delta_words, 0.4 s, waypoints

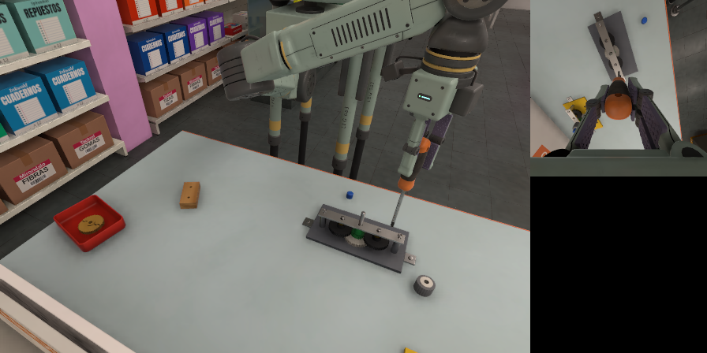R 240 294 408, 1 100 0, 75 0 67, 30. Base. Camera 520, 0 63 78, 100 0 0

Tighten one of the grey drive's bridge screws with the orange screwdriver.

R right 13 down 4 near 10 tipaway 0 close 30 B500500500
